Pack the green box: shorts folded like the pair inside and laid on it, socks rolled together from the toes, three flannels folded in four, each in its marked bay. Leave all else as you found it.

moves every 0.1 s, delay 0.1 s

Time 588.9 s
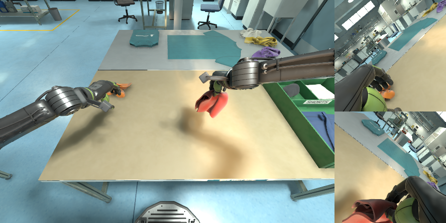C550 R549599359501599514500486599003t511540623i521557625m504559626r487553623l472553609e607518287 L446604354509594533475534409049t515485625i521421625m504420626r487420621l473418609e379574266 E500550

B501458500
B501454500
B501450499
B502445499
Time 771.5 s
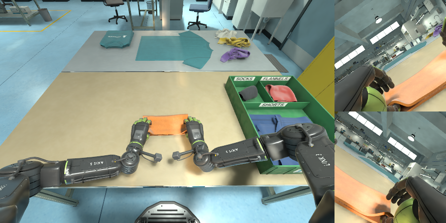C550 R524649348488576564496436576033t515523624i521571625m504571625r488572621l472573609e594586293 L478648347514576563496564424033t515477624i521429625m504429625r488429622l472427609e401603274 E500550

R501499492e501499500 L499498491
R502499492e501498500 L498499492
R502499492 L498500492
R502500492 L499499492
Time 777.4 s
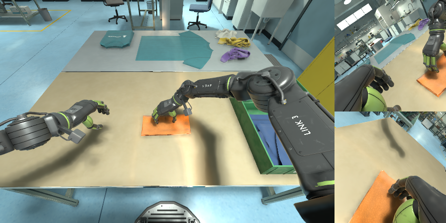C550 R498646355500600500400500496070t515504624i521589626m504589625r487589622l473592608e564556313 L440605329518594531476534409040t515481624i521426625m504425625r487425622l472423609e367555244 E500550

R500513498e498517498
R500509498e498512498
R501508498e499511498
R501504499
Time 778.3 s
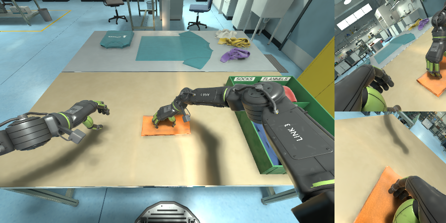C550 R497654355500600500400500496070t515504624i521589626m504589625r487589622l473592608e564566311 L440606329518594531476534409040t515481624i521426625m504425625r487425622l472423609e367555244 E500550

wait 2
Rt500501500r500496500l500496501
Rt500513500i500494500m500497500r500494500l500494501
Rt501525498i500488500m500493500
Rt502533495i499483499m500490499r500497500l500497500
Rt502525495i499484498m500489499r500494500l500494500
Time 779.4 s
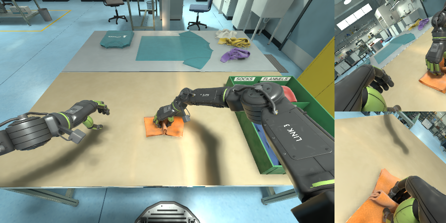C550 R497654355499600500400499496021t517536621i520570624m504574624r487574622l473576609e564566311 L440606329518594531476534409040t515481624i521426625m504425625r487425622l472423609e367555244 E500550

Rt499482503i501509501m500507501r500508500l500508500
Rt499481502i501511501m500508501r500509500l500509500
Rt499484501i500509501m500507501l500506500
Rt500488501i500507501m500505501
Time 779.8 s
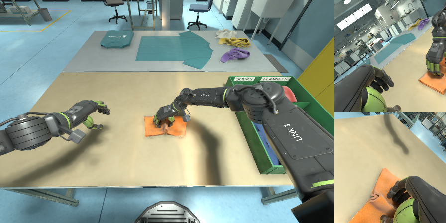C550 R497654355499600500400499496037t515523624i521575625m504576624r487577622l472579610e564566311 L440606329518594531476534409040t515481624i521426625m504425625r487425622l472423609e367555244 E500550

Rt500491500m500504501
Ri500504500
Rt500507500i500498500m500499500r500495500l500495500
Rt501524497i500489499m500494499
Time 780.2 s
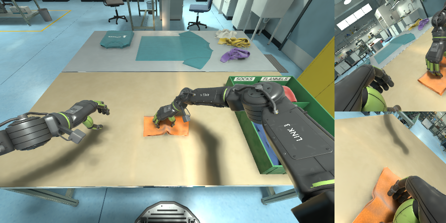C550 R497654355500600500400500496057t515509624i521582626m504582625r487581622l472583610e564566312 L440606330518594531476534409040t515481624i521426625m504425625r487425622l472423609e367555244 E500550

Rt503537492i500482497m500490498
Rt503537489i499480496m500489498r500496500l500497500
Rt502522493i499485497m500490499r500493500l500494500
Rt500504500i500492499r500492500l500492500
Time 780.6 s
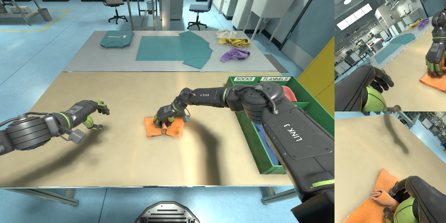C550 R497654355500600500400500496013t517542618i521567623m504573623r487576622l472577610e564566311 L440606329518594531476534409040t515481624i521426625m504425625r487425622l472423609e367555244 E500550

Rt500500501i500493499m500496500
Rt499492503i500498500m500500501r500499500l500499500
Rt499483505i500504501m500503502r500503500l500503500
Rt499481504i500506501m500504501r500504500l500504500
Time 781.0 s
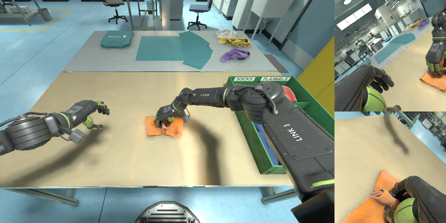C550 R497654355499600500400499496010t516542620i521566624m504568623r487568622l472570610e564566311 L440606329518594531476534409040t515481624i521426625m504425625r487425622l472423609e367555244 E500550

Rt500483503i500506501m500504501
Rt500487501i500506501m500504501
Rt500490501
Ri501504501m500502501
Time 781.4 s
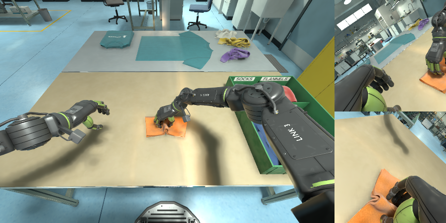C550 R497654355499600500400499496034t515522624i521571625m504572625r487572622l472574610e564566312 L440606329518594531476534409040t515481624i521426625m504425625r487425622l472423609e367555244 E500550

Rt500506500i500498500m500499500r500495500l500495500
Rt502523495i500490498m500495499
Rt503536488i499483495m500491497
Rt504534486i500482494m500490497r500497500l500498500
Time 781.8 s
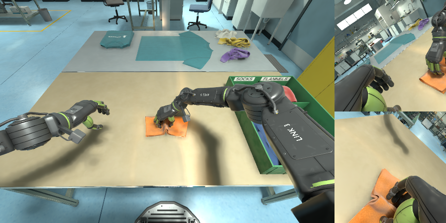C550 R497654355500600500400500496029t515525624i521569625m504571625r487569622l472570610e564566312 L440606330518594531476534409040t515481624i521426625m504425625r487425622l472423609e367555244 E500550

Rt502522490i500486495m500492498r500496500l500497500
Rt502518493i500486496l500497500
Rt502519492i499485496m500493499r500497500l500496500
Rt502520490i499483495m501492498r500497500l500496500
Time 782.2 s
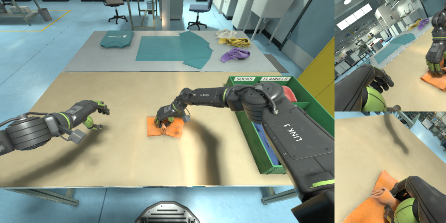C550 R497654355499600500400499496006t517542619i521564624m504565623r488564622l472567610e564566311 L440606329518594531476534409040t515481624i521426625m504425625r487425622l472423609e367555244 E500550

Rt502521489i499482494m501491497r500496500l500496500
Rt502522489i500481494m501491498
Rl501498500
Rt502523488m500491497r500498500l501498500
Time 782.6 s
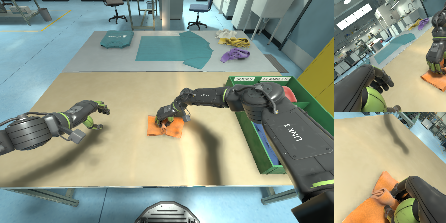C550 R497654355499600500400499496005t517542620i520563624m504563624r487561622l472563610e564566311 L440606329518594531476534409040t515481624i521426625m504425625r487425622l472423609e367555244 E500550

Rt502525488i499481493m500490497r500497500l500497500
Ri498480493
Rt502525487
Rt502526486i498479492m500489496r500497500l500498500
hold
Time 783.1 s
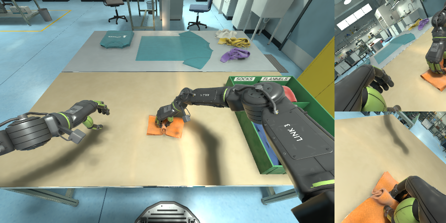C550 R497654355499600500400499496004t517542621i521562625m504562625r487558622l472559610e564566311 L440606329518594531476534409040t515481624i521426625m504425625r487425622l472423609e367555244 E500550

Rt503527486
Ri500479492
hold
Ri500478492m501489496r500498499l500499499
hold
Rt504528485i501478491
Rm501489496l500499500
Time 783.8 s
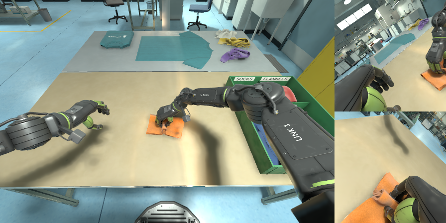C550 R497654355499600500400499496004t516542622i519561626m504560625r487556622l472557609e564566312 L440606330518594531476534409040t515481624i521426625m504425625r487425622l472423609e367555244 E500550

R502498498t503524488i501480492m501490496
R502489498t502522490i499482493m500491496r500498500e506496500
R502482498t501519492i499484494m500492497
R501478499t501518493
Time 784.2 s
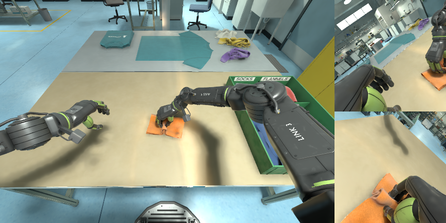C550 R498652354500600500400500496004t517541622i521561626m504560625r487555622l472556609e565565311 L440606329518594530476534409040t515481624i521426625m504425625r487425622l472423609e367555244 E500550

R500476499t501517493i500485495
R501477499t501516493
R501477499t500516494m500493497
R501478499t500515494
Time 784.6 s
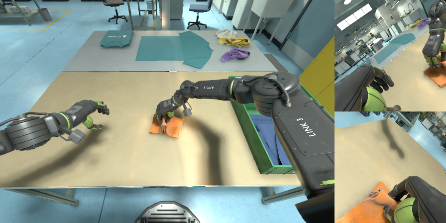C550 R498643354500600500400500496005t517541622i521561626m504560626r487554622l472556609e568558312 L440605329518594531476534409040t515481624i521426625m504425625r487425622l472423609e367555244 E500550

R501478499i499486495
R501478499
R501477499
R501477499
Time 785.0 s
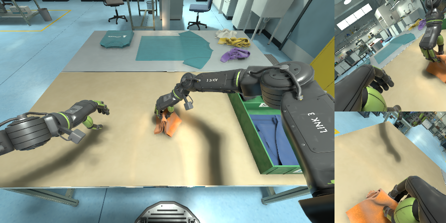C550 R498635354500600500400500496005t517541623i520562626m504560626r487554622l472556609e570551312 L440606329518594531476534409040t515481624i521426625m504425625r487425622l472423609e367555244 E500550

R501478499i500486495
R501478499
R501478499
R501478499
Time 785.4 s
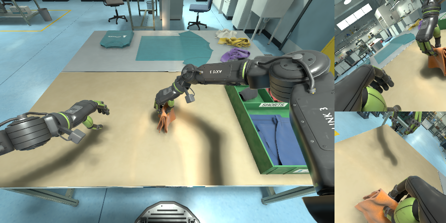C550 R498625354500600500400500496005t517541623i520562626m504560626r487554622l472556609e571545311 L440606329518594531476534409040t515481624i521426625m504425625r487425622l472423609e367555244 E500550

R501478499
R501478499
R501482499t500514494
hold
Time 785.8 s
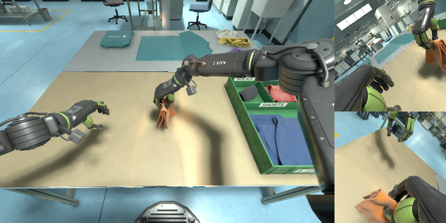C550 R498616354500600500400500496005t517541623i521562626m504560626r487554622l472556609e572539310 L440606329518594531476534409040t515481624i521426625m504425625r487425622l472423609e367555244 E500550

R501497499
hold
hold
hold
